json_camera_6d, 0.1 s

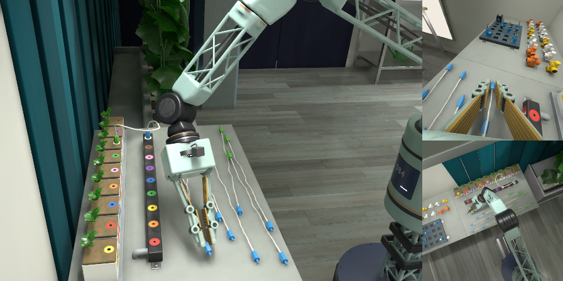R -14 240 1014, 24 95 -22, -93 15 -34, 15. Base. Camera 1583, 4 -87 -49
{"arm": {"position": [-0.014, 0.240, 1.014], "rotation": [0.287, -0.287, -0.914, -0.929, 0.151, -0.339], "gripper": 0.015}, "base": [0.000, 0.000, 0.000]}

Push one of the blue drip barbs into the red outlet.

{"arm": {"position": [-0.031, 0.227, 1.005], "rotation": [0.446, -0.043, -0.894, -0.872, 0.206, -0.445], "gripper": 0.000}, "base": [0.000, 0.000, 0.000]}
